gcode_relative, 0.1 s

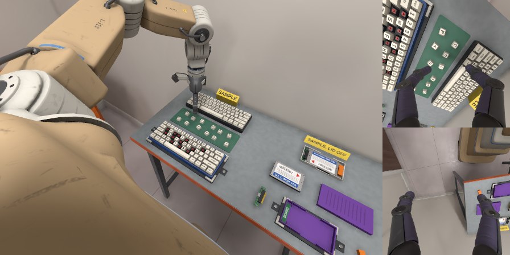R 326 -426 221, 0 0 -100, 0 100 0, 126, tips 0 -74 146, 0 74 147. L 433 436 89, 0 0 -100, 70 71 0, 70, tips 0 48 146, 0 -39 146. Base. Head 48 50. Camera 70 57 571, 43 48 -77, 74 -67 0

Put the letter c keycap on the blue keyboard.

T1 G91 G1 X0.1 Y0.4 Z0.1
T2 G91 G1 X-1.0 Y8.5 Z-4.4 A-0.1 B0.0 C-7.4 S52.1
T2 M100 (thumb) 0.0 -2.7 0.0
T2 M100 (index) 0.0 3.5 0.0
